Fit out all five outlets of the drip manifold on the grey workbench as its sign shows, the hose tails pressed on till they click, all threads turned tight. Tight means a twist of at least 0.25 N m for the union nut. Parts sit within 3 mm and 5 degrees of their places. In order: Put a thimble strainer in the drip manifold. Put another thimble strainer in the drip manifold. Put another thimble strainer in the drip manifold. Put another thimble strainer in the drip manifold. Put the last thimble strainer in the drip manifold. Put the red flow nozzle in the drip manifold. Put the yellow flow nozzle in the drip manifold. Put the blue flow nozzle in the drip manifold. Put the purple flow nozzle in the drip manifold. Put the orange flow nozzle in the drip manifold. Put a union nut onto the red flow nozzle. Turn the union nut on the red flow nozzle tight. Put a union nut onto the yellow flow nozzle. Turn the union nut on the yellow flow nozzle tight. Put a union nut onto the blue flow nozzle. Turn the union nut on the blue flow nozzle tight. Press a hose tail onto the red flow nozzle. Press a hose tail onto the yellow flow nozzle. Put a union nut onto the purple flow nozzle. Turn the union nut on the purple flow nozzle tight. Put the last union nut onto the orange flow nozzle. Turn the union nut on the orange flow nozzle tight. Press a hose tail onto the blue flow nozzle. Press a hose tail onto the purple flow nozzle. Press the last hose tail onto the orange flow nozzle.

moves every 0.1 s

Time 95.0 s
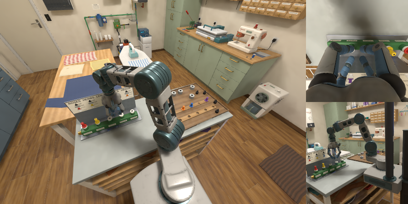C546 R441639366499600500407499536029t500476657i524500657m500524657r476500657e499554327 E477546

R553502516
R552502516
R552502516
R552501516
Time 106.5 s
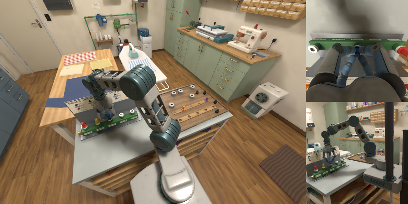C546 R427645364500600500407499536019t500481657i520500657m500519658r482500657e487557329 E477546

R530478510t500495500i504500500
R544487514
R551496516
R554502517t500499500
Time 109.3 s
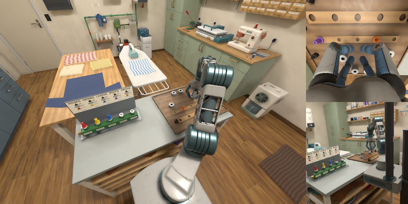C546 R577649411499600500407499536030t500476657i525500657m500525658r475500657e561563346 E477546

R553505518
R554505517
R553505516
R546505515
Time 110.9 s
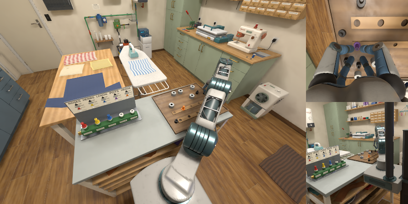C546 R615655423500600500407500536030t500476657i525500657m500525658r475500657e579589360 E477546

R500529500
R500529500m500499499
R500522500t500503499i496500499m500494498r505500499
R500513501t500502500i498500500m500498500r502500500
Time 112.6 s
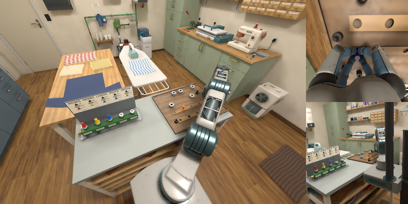C546 R615667423500600500407500536012t500485657i516500657m500516658r486500657e580591361 E477546

Rt500507497i489500495m500488495r510500495
Rm500488494
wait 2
R499489500
R498478500
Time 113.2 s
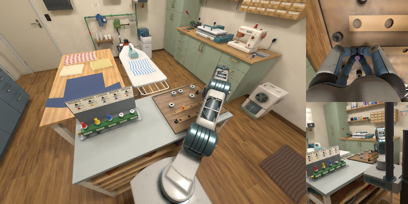C546 R615666423500600500407500536011t500485657i516500657m500515658r486500657e580590361 E477546

R492466498
R484461495e493476489
R469467490e485464483
R457479485t500508497i488500494
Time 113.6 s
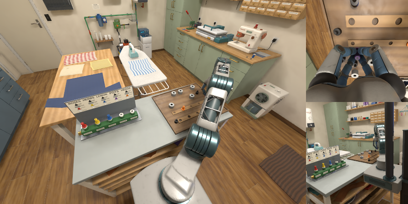C546 R608652421500600501407500536011t500485657i516500657m500515658r486500657e576580357 E477546

R448488484
R446491483t500508496i487500493m500487493r511500494
R447493482t500509495i486500493m500485492r513500493
R446494483t500510495i484500492m501484491r514500492
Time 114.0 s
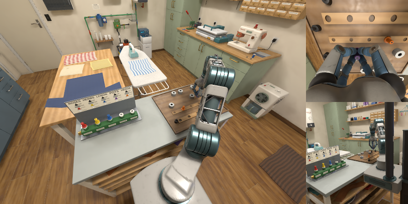C546 R586647414500600501407500536011t500486657i516500657m500515658r486500657e564565347 E477546

R445494484
R446494484
R447494483
R447494483
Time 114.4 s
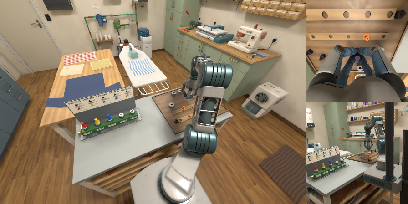C546 R564645408500600501407500536010t500486657i515500657m500515657r486500657e553558339 E477546

R447493483
R447493484
R446494484
R446494484e484495487
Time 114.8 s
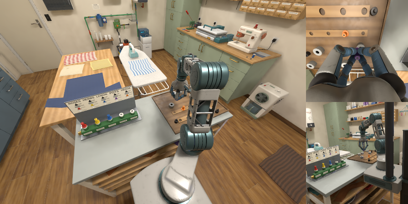C546 R541642401500600501407500536010t500486657i515500657m500515657r486500657e544554332 E477546

R446494483
R447494483
R446494484
R446494484
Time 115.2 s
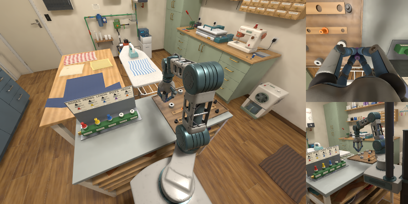C546 R519640394500600501407500536010t500486657i515500657m500515657r486500657e537552328 E477546

R447493484
R447494483
R447495483
R447496484
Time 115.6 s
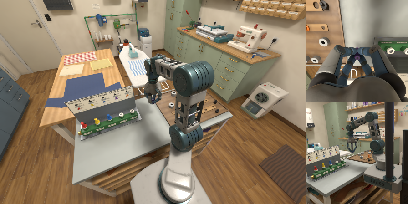C546 R496637387500600500407500536010t500486657i515500657m500515657r486500657e529551326 E477546

R446496484
R446497484
R446498483
R446499484
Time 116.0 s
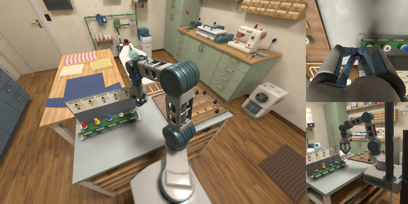C546 R477636381500600500407500536010t500486657i515500657m500515657r486500657e518552327 E477546

R446500483
R448500484
R455500486
R464500489
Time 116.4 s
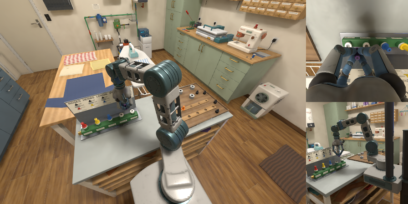C546 R453636374500600500407500536010t500486657i515500657m500515657r486500657e506553328 E477546

R476500493t500506497i489500494m501489494r509500495
R485500495m501489494
R493499498m501489494
Rm501488494
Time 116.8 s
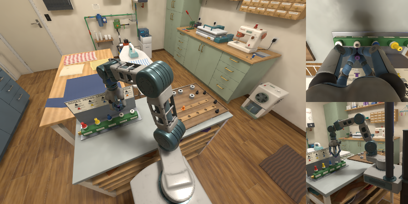C546 R445636372500600500407500536011t500486657i516500657m500515657r486500657e501554329 E477546

R500500500t500507497m501488495
Rm501489495
Rm501488494
Rm501488494
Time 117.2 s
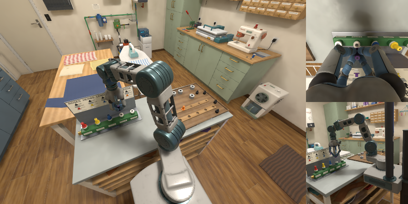C546 R445636372500600500407500536011t500486657i516500657m500515658r486500657e501554329 E477546

Rm501488494
Rm501488494
Rm501488494
Rm501488494
Rm501488494
R500504500m501488494
R500511501m501488494
R501520501m501488494
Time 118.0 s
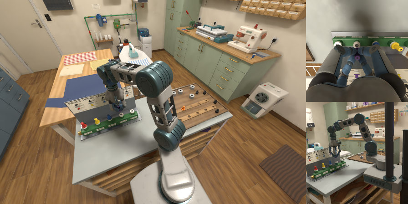C546 R445638372500600500407500536011t500486657i516500657m500515658r486500657e500554329 E477546

R501526501m501488494
R501524500m501488494
R500517500i488500494m501487493r510500495e499504506
R500510500t500508496i487500493m501486493r512500494
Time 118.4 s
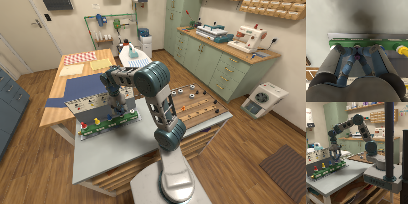C546 R445647372500600500407500536011t500486657i516500657m500515658r486500657e499555331 E477546

R500506500m501486493
R500504500m501486493
Rm502486493
Rm502486493
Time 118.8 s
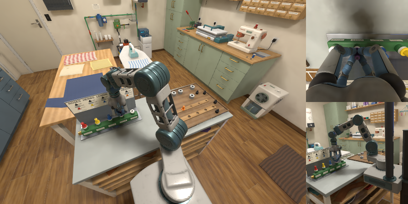C546 R445649372500600500407500536011t500486657i515500657m500515658r486500657e499556332 E477546

R500500500t500509496i486500493m502485493
Rm502485493
Rt500507497i489500495m501489495r509500496
Rt500502499i496500498m500496498r503500498
Rt500499500i501500500m500501500r499500500
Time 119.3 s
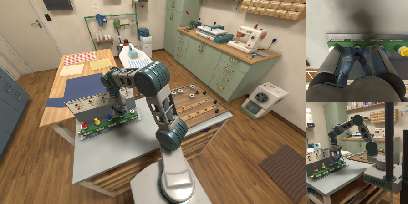C546 R445649372500600500407500536011t500486657i516500657m500515658r485500657e499556332 E477546

Rt500497500i503500500m500503500r497500500
R500498500t500495500i505500500m500505500r495500500
R500490500t500493500i506500500m500506500r493500500
R502481500m500505499r495500500
R514476503t500495500i504500500m500505499r495500500
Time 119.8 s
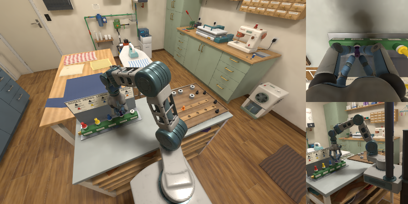C546 R445645372500600500407500536025t500478658i522500658m500522658r479500657e500555331 E477546

R528478507
R541487510m500502500
R549497512
R552502512
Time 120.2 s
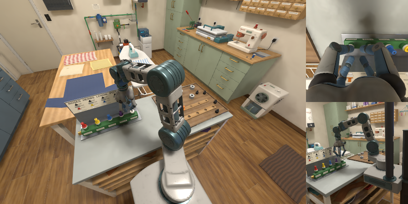C546 R458639375499600500407499536030t500475658i524500658m500525657r476500657e511553328 E477546

R553503513
R553504512
R553505512
R553506512
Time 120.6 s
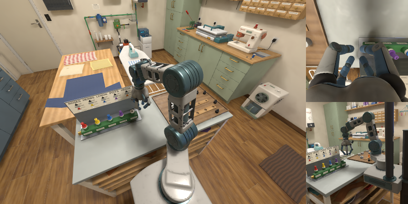C546 R480641380499600500407499536031t500475658i524500658m500525657r476500657e524551326 E477546

R552506512
R552507513
R552508513
R552508512
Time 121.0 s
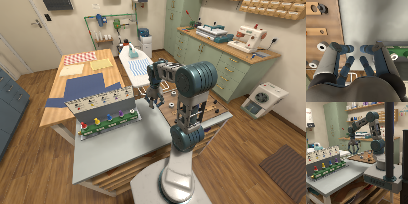C546 R502644385499600500407499536031t500475658i524500658m500525657r476500657e533551325 E477546

R552508512
R552508512
R552508512
R552508513
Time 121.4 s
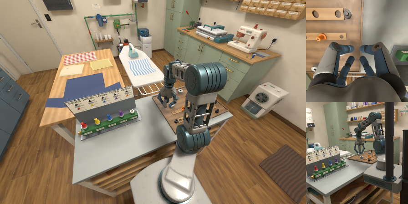C546 R524647390499600500407499536031t500475658i524500658m500525657r476500657e540552327 E477546

R552507513
R552507512
R551508512
R544507510
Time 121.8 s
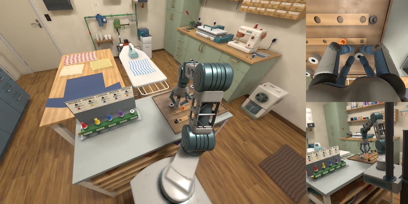C546 R548651396499600500407499536031t500475658i524500658m500525657r476500657e548554331 E477546

R535506508
R524503506
R514502504
R507501502
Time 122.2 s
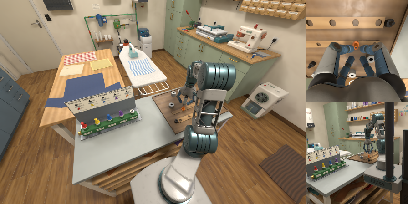C546 R559652398499600500407499536031t500475658i524500658m500525657r476500657e552555334 E477546

hold
hold
hold
hold
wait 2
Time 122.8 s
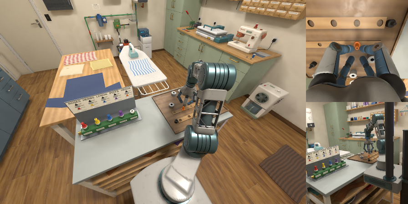C546 R560653399500600500407500536031t500475658i524500658m500525657r476500657e553555334 E477546

R500511500e504503503
R500522500
R500529500
R499529500t500501500i499500500
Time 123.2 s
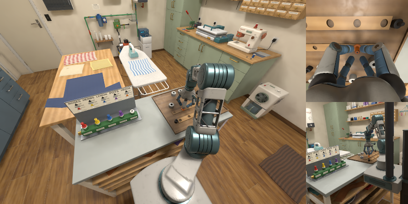C546 R560662399500600500407500536031t500475658i524500658m500525657r476500657e554557337 E477546

R499523499t500504498i494500498m500495498r505500498
R500514499t500502500i498500500m500498500r502500500
Rt500503499i495500498m500495498r505500498
Rt500506498i491500496m500491496r509500496
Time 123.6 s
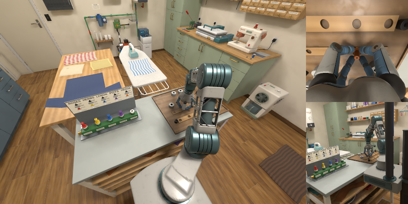C546 R560667398500600500407500536024t500478657i520500656m500521656r479500656e554559340 E477546

Rt500500501i502500501m500501501r499500501
R500500500t500502501i499500502m500499502r501500502
Rt500502502
Rt500504500i497500501m500498501r502500501
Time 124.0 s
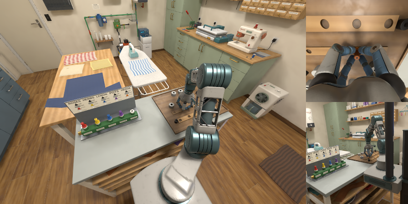C546 R560667398500600500407500536018t500482658i518500658m500519657r481500657e554559340 E477546

Rt500505500i495500500m500496500r504500500
Rt500505500i495500500m500495500r505500500
Rt500505500i495500500r505500500
Rt500502499i496500498m500497499r503500499
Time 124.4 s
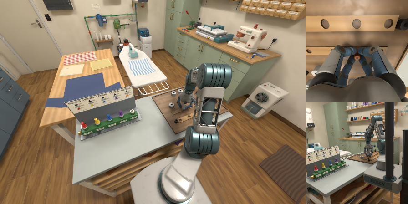C546 R560667398500600500407500536013t500485659i515500659m500517658r484500658e554559340 E477546

Rt500505496i490500494m500491495r509500495
Rt500509494i485500491m500486492r514500492
Rt500510494i485500491m500485491r515500491
Rt500509495m500486492r514500492
hold
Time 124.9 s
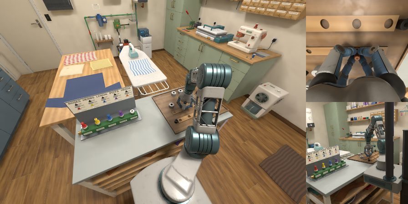C546 R560667398500600500407500536011t500486657i514500657m500516657r485500657e554559340 E477546

hold
R500490500
R499479500
R494467499
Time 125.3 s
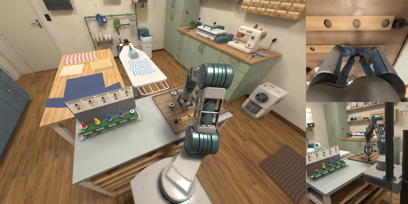C546 R559661398500600500407500536011t500486657i514500657m500516657r485500657e554558338 E477546

R486462497
R473466495
R461474492
R452482491
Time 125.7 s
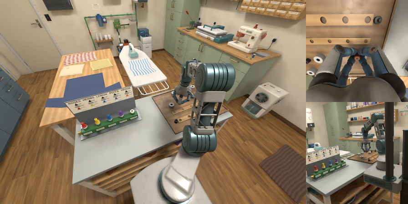C546 R547648396500600501407500536011t500486657i514500657m500516657r485500657e549554330 E477546

R449487490
R449490490
R449491489
R449490489
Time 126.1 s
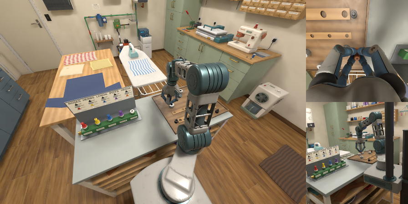C546 R526644392500600500407500536011t500486657i514500657m500516657r485500657e541552326 E477546

R449490489
R449490490
R449490490
R448490490
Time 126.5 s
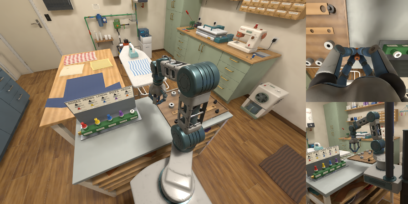C546 R507640388500600500407500536011t500486657i514500657m500516657r485500657e533551325 E477546

R448491490e483501504
R449493490
R449495490
R448496489
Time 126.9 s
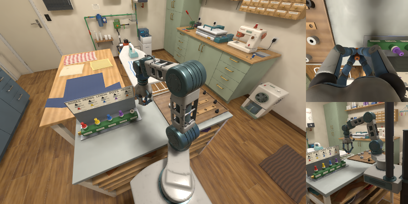C546 R482636383500600500407500536011t500486657i514500657m500516657r485500657e524551327 E477546

R449497489
R457498491
R465499493
R476500495
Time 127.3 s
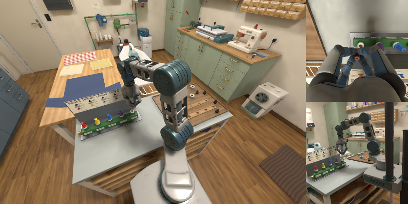C546 R467636380500600500407500536011t500486657i514500657m500516657r485500657e514552329 E477546

R485500497
R493500499
hold
hold
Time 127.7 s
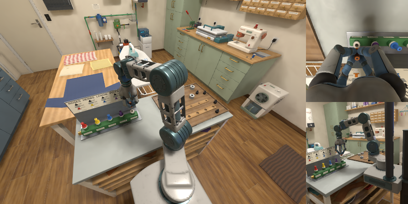C546 R462636379500600500407500536011t500486657i514500657m500516657r485500657e512553329 E477546

hold
hold
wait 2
R500508500
R500516501
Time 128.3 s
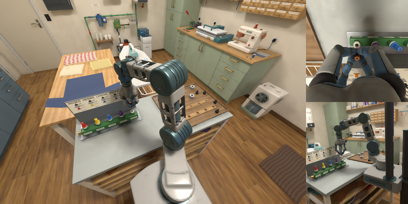C546 R463637379500600500407500536011t500486657i514500657m500516657r485500657e512553330 E477546

R500523501
R501526500t500508497i486500493r515500492
R501522500
R500514500
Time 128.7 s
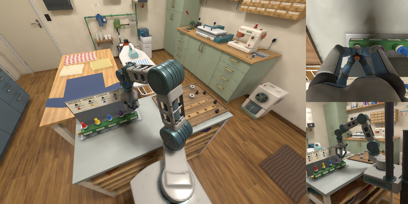C546 R463646379500600500407500536011t500486657i514500657m500516657r485500657e510554332 E477546

R500508500
R500505500
R500502500
hold
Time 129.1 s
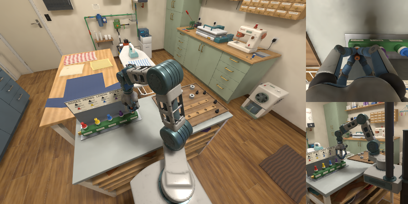C546 R463649379500600500407500536011t500486657i514500657m500516657r485500657e509554333 E477546

hold
Rt500504498i493500497m500493497r507500497
Rt500501500i501500500m500501500r501500500
Rt500498500i502500500m500502500r498500500
R500499500t500496500i504500500m500504500r496500500
R500491500t500493500i506500500m500506500r494500500
R502481501t500497500i502500500m500502500r498500500
R513475505t500488500i512500500m500512500r488500500
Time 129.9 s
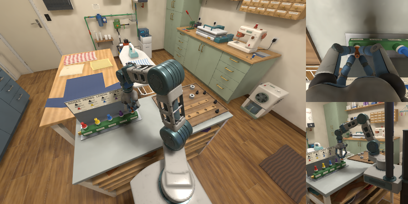C546 R463645379500600500407499536022t500480658i520500658m500521657r480500657e510554331 E477546

R526477510t500484500i516500500m500515500r484500500
R539487516t500485500i515500500
R547498519
R549504522
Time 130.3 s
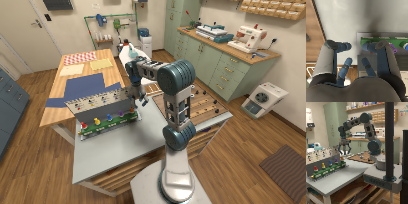C546 R477639385499600500407499536052t500464658i535500658m500535657r465500658e519552330 E477546

R549504524
R547505527
R545506529
R543507532
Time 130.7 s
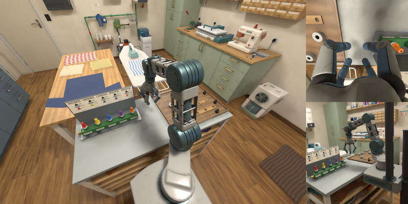C546 R495641395499600500407499536054t500463658i536500658m500536657r464500658e526553334 E477546

R541508534
R540509536
R539509537
R538509537
